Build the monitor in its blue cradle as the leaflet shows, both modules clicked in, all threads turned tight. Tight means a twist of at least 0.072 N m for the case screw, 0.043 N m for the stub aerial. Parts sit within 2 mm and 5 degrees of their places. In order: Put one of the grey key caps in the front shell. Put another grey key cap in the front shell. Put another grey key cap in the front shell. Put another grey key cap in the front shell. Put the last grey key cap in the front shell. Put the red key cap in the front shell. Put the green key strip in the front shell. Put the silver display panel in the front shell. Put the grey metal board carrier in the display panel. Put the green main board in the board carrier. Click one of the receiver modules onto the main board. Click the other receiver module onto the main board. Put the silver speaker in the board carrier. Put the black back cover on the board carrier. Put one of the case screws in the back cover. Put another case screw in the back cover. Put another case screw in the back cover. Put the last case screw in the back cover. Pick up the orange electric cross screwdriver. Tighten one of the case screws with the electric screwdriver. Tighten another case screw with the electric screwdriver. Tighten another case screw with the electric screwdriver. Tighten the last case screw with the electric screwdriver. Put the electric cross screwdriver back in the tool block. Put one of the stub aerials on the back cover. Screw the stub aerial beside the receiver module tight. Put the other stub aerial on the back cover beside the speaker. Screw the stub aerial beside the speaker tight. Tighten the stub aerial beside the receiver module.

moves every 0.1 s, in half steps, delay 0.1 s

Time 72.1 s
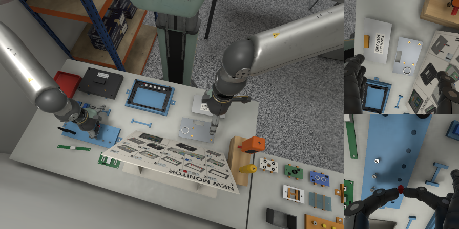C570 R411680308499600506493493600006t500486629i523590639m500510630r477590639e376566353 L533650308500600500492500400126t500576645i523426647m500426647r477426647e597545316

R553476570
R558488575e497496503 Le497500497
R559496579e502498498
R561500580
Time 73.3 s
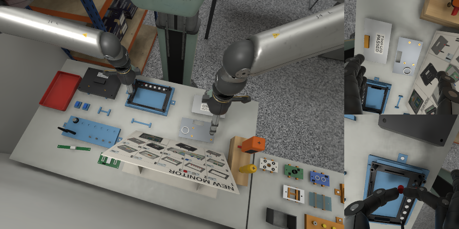C570 R452679359499600506493494600006t500486629i523590639m500510630r477590639e387573344 L533650308500600500492500400126t500576645i523426647m500426647r477426647e597545316

R535548547
R513552522
R501542506
R498520502500500500500
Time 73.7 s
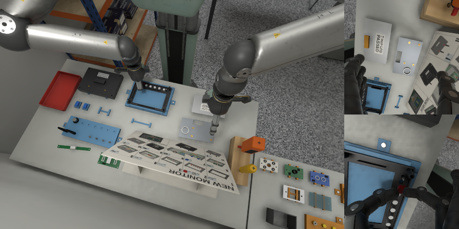C570 R455688363498600507493493599006t500486629i523590639m500510630r477590639e393583342 L533650308500600500492500400126t500576645i523426647m500426647r477426647e597545316

R498502502
hold
hold
R498504502
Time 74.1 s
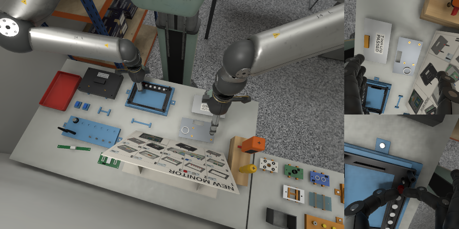C570 R455689363498600507493493599006t500486629i523590639m500510630r477590639e393584342 L533650308500600500492500400126t500576645i523426647m500426647r477426647e597545316

R497508503
R497506503
R498504502
R499504504t500503498i500499501m500497499
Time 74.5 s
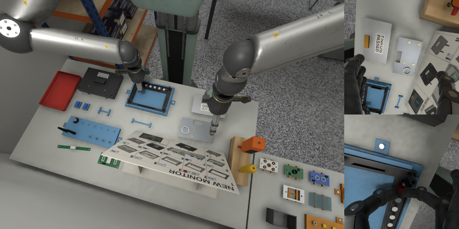C570 R454690363498600507493493600006t500486629i523590639m500510630r477590639e393585342 L533650308500600500492500400126t500576645i523426647m500426647r477426647e597545316

hold
R498500502
hold
hold
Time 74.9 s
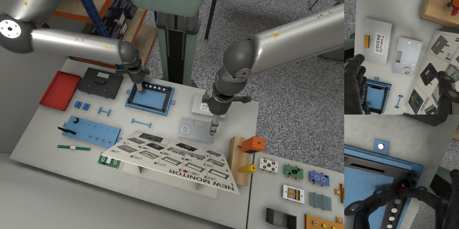C570 R454691364498600507493493599006t500487629i523589639m500510631r477590639e393585343 L533650308500600500492500400126t500576645i523426647m500426647r477426647e597545316

R500500502t500502499m500498499r500504497
Rt500501500m500499500r500501499
Rt500499500m500501500r500501500
hold
Rt500498500m500502500
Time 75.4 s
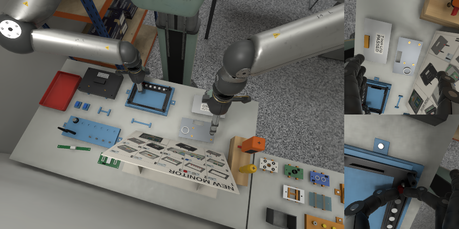C570 R454691364498600507493493600007t500486629i523589639m500511631r477589640e393585343 L533650308500600500492500400126t500576645i523426647m500426647r477426647e597545316

Rt500498500i500507495m500503500r500507495
Ri500510493r500509493
Ri500510492r500509493
R498496502i500507494
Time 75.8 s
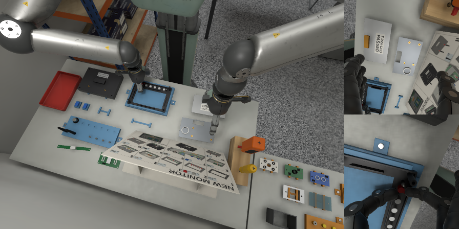C570 R454691364498600507493493599011t500485629i523597633m500513631r477597634e393585343 L533650308500600500492500400126t500576645i523426647m500426647r477426647e597545316

R498486502i500505496
R498476502r500503497
R498480502r500503498
hold
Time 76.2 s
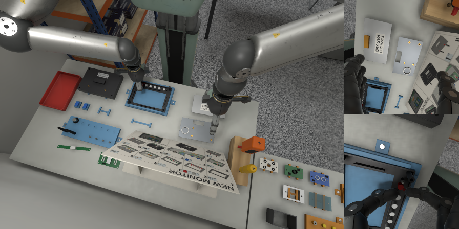C570 R454687364498600507493493600011t500485629i523603629m500514631r477601631e392583342 L533650308500600500492500400126t500576645i523426647m500426647r477426647e597545316

hold
hold
R500476502t500497500m500503499
R500448502t500493500m500507499
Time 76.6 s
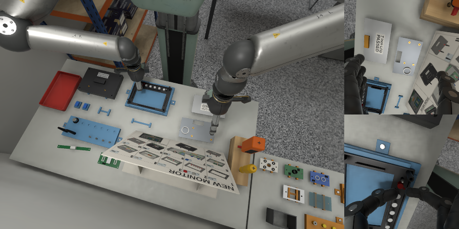C570 R454685364499600507493493599012t500484629i523602629m500514631r477602629e392581342 L533650308500600500492500400126t500576645i523426647m500426647r477426647e597545316

R498422502t500491501m500509500e498436492
R496406501e491420496
R485404489500494500500t500495500e480414511
R471414474500486500500m500502500e470402523
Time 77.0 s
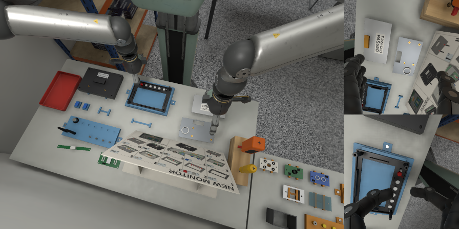C570 R453666362499600506491494599029t500476629i523602629m500522631r477602629e390565342 L533650308500600500492500400126t500576645i523426647m500426647r477426647e597545316

R451444454500476500500e454410539
R436472436500466500500e440444551
R428490428500464500500e440476551
R426498428500464498500e447486549
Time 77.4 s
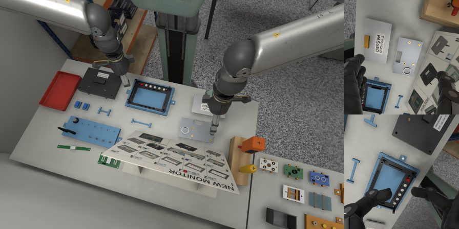C570 R441658349497600506469494595031t500475629i523602629m500523631r477602629e379552351 L533650308500600500492500400126t500576645i523426647m500426647r477426647e597545316

R426500428500462498500e458494542
R429500430498462500500e461506537
R428498428498462500500e474504529
R431500430498464500500e482496520
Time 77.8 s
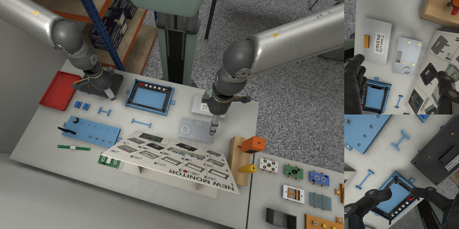C570 R423658331497600505441494580031t500475629i523602629m500523631r477602629e370552360 L533650308500600500492500400126t500576645i523426647m500426647r477426647e597545316

R430498428498464500500
R428500428498462500500
R431498430500462498500
R428498428500462498500
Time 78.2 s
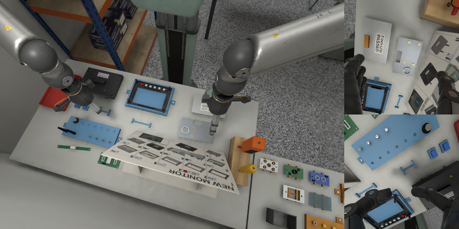C570 R409658317497600504423495563031t500475629i523602629m500523631r477602629e369551362 L533650308500600500492500400126t500576645i523426647m500426647r477426647e597545316

R428498428498462500500
R431500430496462501500e516496482
R431500430498464500500e516504480
R428498428498464498500e514524478
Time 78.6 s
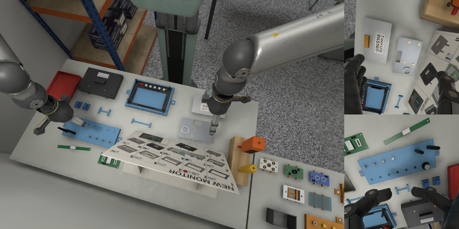C570 R391658299497600502407496536031t500475629i523602629m500523631r477602629e371550359 L533650308500600500492500400126t500576645i523426647m500426647r477426647e597545316

R431506430498462498500e519530473
R434518435498464500500
R450548450498474500500
R471578470498482500500
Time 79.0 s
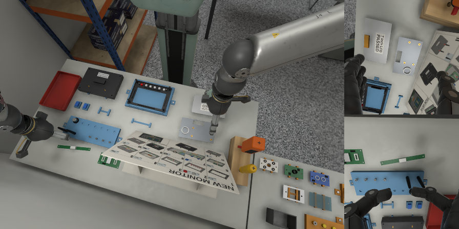C570 R378666286497600501401497514031t500475629i523602629m500523631r477602629e377557352 L533650308500600500492500400126t500576645i523426647m500426647r477426647e597545316

R487596489
R498598498
R501586504
R501566504
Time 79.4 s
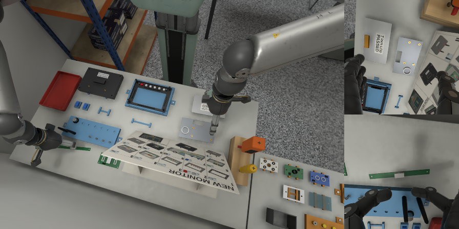C570 R377684284497600501401497512031t500475629i523602629m500523631r477602629e382571348 L533650308500600500492500400126t500576645i523426647m500426647r477426647e597545316

R501536504
hold
hold
hold
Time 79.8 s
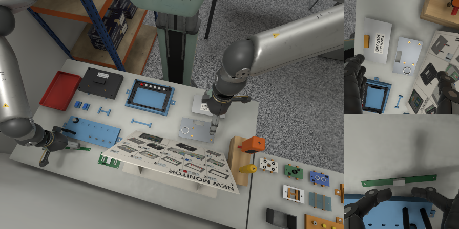C570 R377689285497600500401497512031t500475629i523602629m500523631r477602629e383574347 L533650308500600500492500400126t500576645i523426647m500426647r477426647e597545316

hold
hold
R502512498
R503524495
R503524497
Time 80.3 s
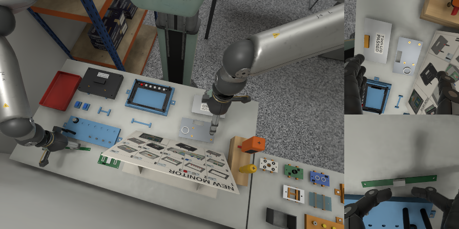C570 R378691284497600500401497512031t500475629i523602629m500523631r477602629e385576346 L533650308500600500492500400126t500576645i523426647m500426647r477426647e597545316

R502518500
R500508502500498500500
hold
hold
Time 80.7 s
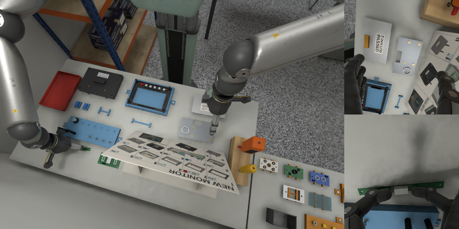C570 R378694283497600501401497511031t500475629i523602629m500523631r477602629e386579345 L533650308500600500492500400126t500576645i523426647m500426647r477426647e597545316

hold
Rt500503500m500498500
Rt500506500m500495500
Rm500495500
Rm500495500
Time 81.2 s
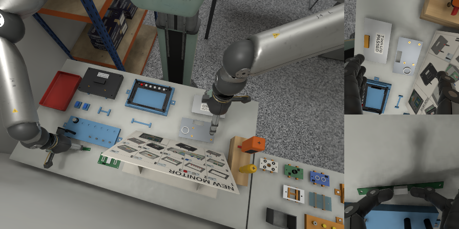C570 R378694283497600501401497511023t500479629i523602629m500520631r477602629e386579345 L533650308500600500492500400126t500576645i523426647m500426647r477426647e597545316

Rt500503500m500495500
Rm500495500
Rt500499500m500499500
Rt500500499i500499501m500497498r500499501
Rt500501498i500495504m500495497r500495505
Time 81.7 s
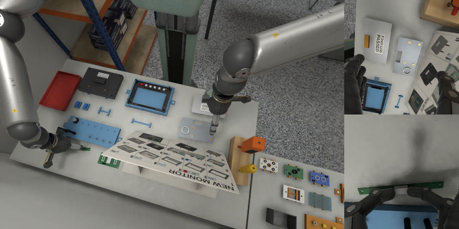C570 R378694283497600501401497511018t500480629i523602629m500516631r477602629e386579345 L533650308500600500492500400126t500576645i523426647m500426647r477426647e597545316

Ri500494505r500494505
Rt500503499i500494505m500495498r500494505
Ri500494505r500494505
Ri500494505r500494505
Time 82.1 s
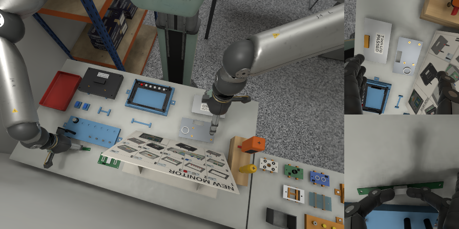C570 R378694283497600501401497511018t500480629i523596635m500516630r477596635e386579345 L533650308500600500492500400126t500576645i523426647m500426647r477426647e597545316

Ri500501499r500501499
Ri500501499r500501499
hold
Ri500502499
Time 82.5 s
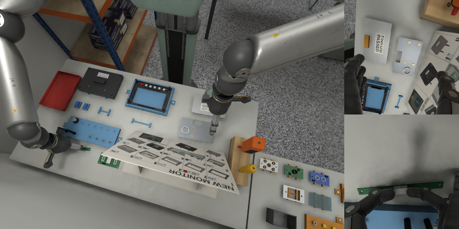C570 R378694283497600501401497511018t500480629i523595636m500516630r477592638e386579345 L533650308500600500492500400126t500576645i523426647m500426647r477426647e597545316

Ri500502498r500502499
hold
Ri500501499
hold
hold
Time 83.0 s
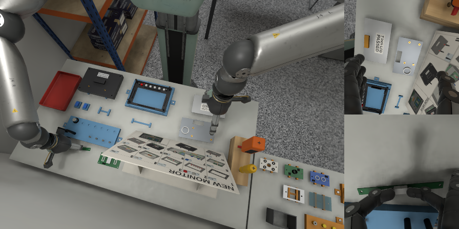C570 R378694283497600501401497511018t500480629i523594637m500516630r477594637e386579345 L533650308500600500492500400126t500576645i523426647m500426647r477426647e597545316

hold
R501486504
R501468504
R500444502
R500426502
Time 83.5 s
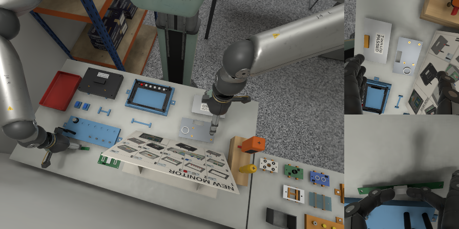C570 R378688284497600501401497511018t500480629i523594637m500515630r477594637e384574347 L533650308500600500492500400126t500576645i523426647m500426647r477426647e597545316

R498408502
R501398504
R504396507
R511396512
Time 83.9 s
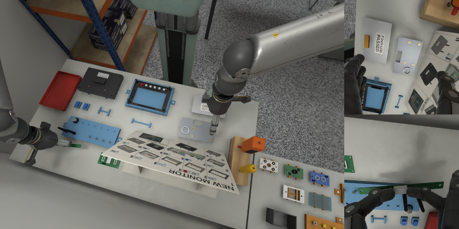C570 R378664284497600500401497511018t500480629i523594637m500515630r477594637e378559350 L533650308500600500492500400126t500576645i523426647m500426647r477426647e597545316

R534420531502502500500
R559448550502504500500
R574474563500504500500
R579490568500504500500
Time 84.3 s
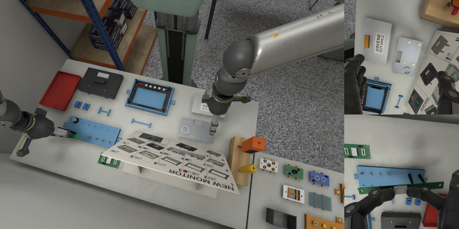C570 R390654293497600500401497513018t500480629i523594637m500515630r477594637e373550358 L533650308500600500492500400126t500576645i523426647m500426647r477426647e597545316

R579498570502504500500
R579498568502504500500
R581500570502504500500e502496500
R581498570502504500500
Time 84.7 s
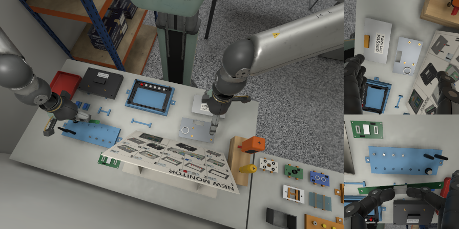C570 R407654308496600501401496516018t500480629i523594637m500515630r477594637e371549360 L533650308500600500492500400126t500576645i523426647m500426647r477426647e597545316

R581498570502504500500
R581500570500504498500
R579500570500504498500
R579498570502504500500
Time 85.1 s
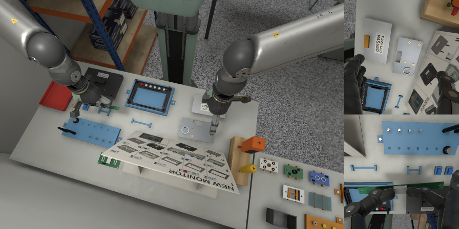C570 R425654323497600501402497520018t500480629i523594637m500515630r477594637e373550358 L533650308500600500492500400126t500576645i523426647m500426647r477426647e597545316

R579498568502504500500e537498465
R581500568502504500500
R581498570502506500500
R579498570
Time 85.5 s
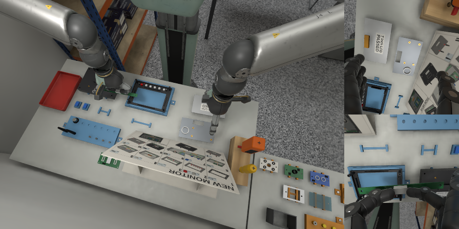C570 R443654338496600502403496523018t500480629i523594637m500515630r477594637e382550349 L533650308500600500492500400126t500576645i523426647m500426647r477426647e597545316

R579500568500504498500
R579502570500504500500
R577508569502504500500e589512451
R571520562502504498500
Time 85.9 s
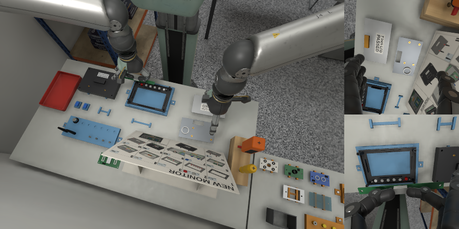C570 R463656354496600502404496526018t500480629i523594637m500515630r477594637e399552338 L533650308500600500492500400126t500576645i523426647m500426647r477426647e597545316

R554552547
R531582530500502500500
R511596514
R501598506
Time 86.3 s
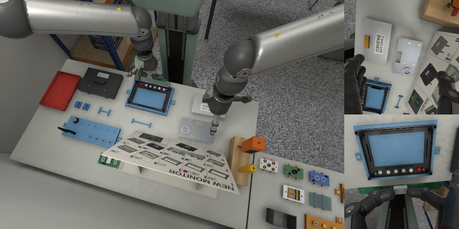C570 R469674359496600503404496527018t500480629i523594637m500515630r477594637e412567332 L533650308500600500492500400126t500576645i523426647m500426647r477426647e597545316

R498582502
R498564502
R498534502
hold
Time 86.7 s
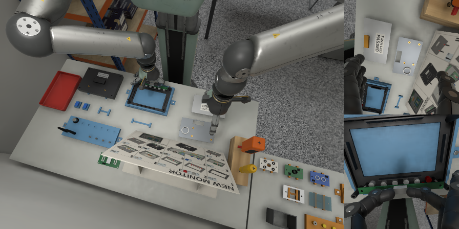C570 R469685359496600502404496527018t500480629i523594637m500515630r477594637e413578333 L533650308500600500492500400126t500576645i523426647m500426647r477426647e597545316

hold
hold
R498502502499502496500
R498506502499502494500
R497508503499500494500
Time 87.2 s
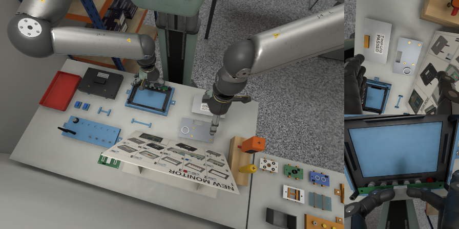C570 R469686359498600502404498528018t500480629i523594637m500515630r477594637e410579334 L533650308500600500492500400126t500576645i523426647m500426647r477426647e597545316

R498508502
R500506502
R500506502
hold
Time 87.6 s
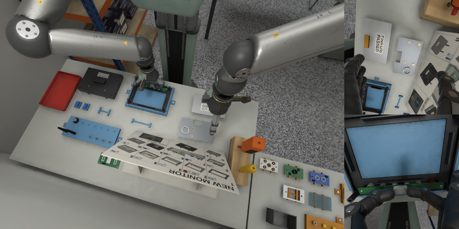C570 R469688359500600502404499528018t500480629i523594637m500515630r477594637e409581334 L533650308500600500492500400126t500576645i523426647m500426647r477426647e597545316

hold
hold
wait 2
R497500503
hold
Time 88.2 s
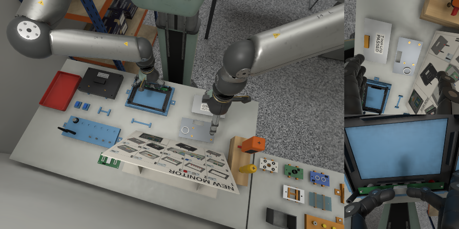C570 R469688359500600502404499528018t500480629i523594637m500515630r477594637e409581335 L533650308500600500492500400126t500576645i523426647m500426647r477426647e597545316

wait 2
Rt500502499i500501499m500498499r500501499
Rt500501500i500501500m500499500r500499500
Rt500499500m500501500r500500501
Ri500501499
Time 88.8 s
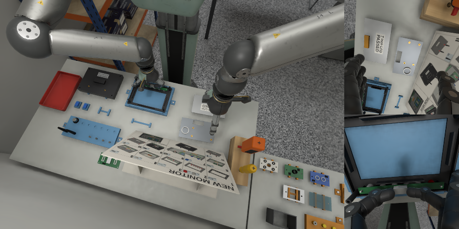C570 R469688359500600502404499528018t500480629i523593637m500515630r477593637e409581335 L533650308500600500492500400126t500576645i523426647m500426647r477426647e597545316

Rt500498500i500500501m500502500
Rt500498500i500498502m500502500
Rt500495500i500499501m500504500
Rt500497500i500505496m500505500r500505497
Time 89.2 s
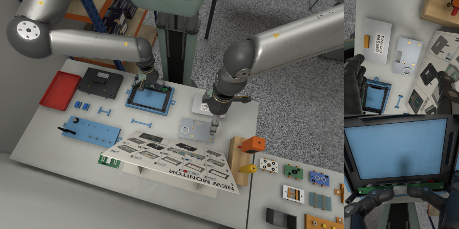C570 R468688359500600502404499528021t500478629i523593637m500517630r477593637e409581335 L533650308500600500492500400126t500576645i523426647m500426647r477426647e597545316

Rt500499500i500507494r500507495
Ri500505496r500507494
R498494502i500504497r500505496
R498488502i500504497
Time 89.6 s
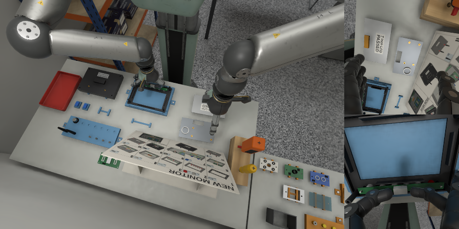C570 R469688359500600502404499528028t500476629i523597634m500522630r477600632e409581335 L533650308500600500492500400126t500576645i523426647m500426647r477426647e597545316

R498482502i500504496e505480497
R498478502i500504496e501476496
R500482502e498486498
R500490502
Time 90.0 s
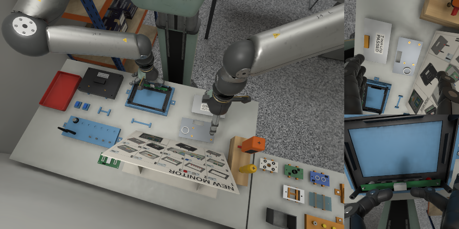C570 R468684359500600501404499528028t500476629i523599633m500522630r477602630e409577334 L533650308500600500492500400126t500576645i523426647m500426647r477426647e597545316

hold
hold
R498492502
R498482502
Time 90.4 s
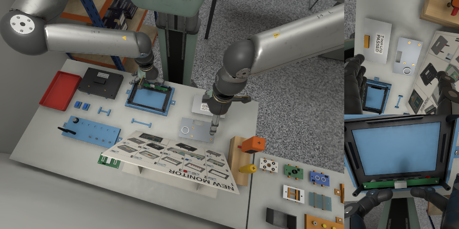C570 R469683359500600501404499528028t500476629i523599633m500522630r477602630e409576334 L533650308500600500492500400126t500576645i523426647m500426647r477426647e597545316

R498468502
R498458502
R498470502
hold
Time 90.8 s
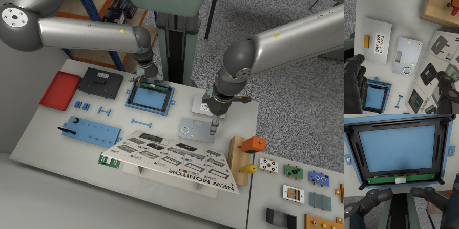C570 R469677359500600501404500528028t500476629i523599633m500522630r477602630e409571333 L533650308500600500492500400126t500576645i523426647m500426647r477426647e597545316

hold
hold
B499503500
B496511500
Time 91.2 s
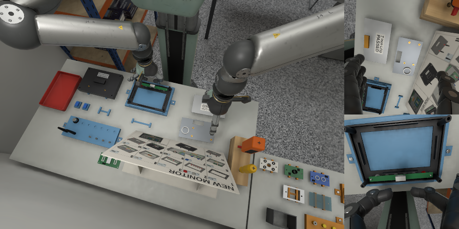C570 R469676359500600502404500528028t500476629i523599633m500522630r477602630e409571333 L533650308500600500492500400126t500576645i523426647m500426647r477426647e598545316

B492523500
R507498503500500502500 B489534499
B486544499
B483552499
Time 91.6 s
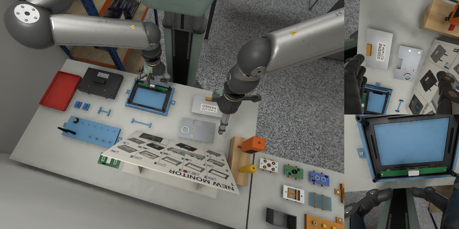C570 R486676360500600502404499528028t500476629i523599633m500522630r477602630e424571334 L551650309501600500492500400126t500576645i523426647m500426647r477426647e612545317

B481556499
B480559499
B481557499
B482554499
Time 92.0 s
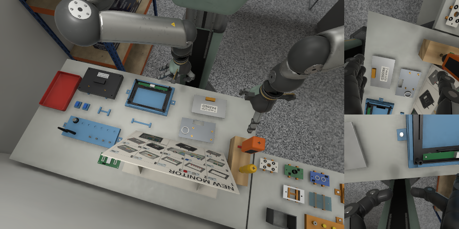C570 R510676361499600502404499528028t500476629i523599633m500522630r477602630e451571336 L575650310500600500491500400126t500576645i523426647m500426647r477426647e638545317

B484548500
B487540500
B490531499
B494520499
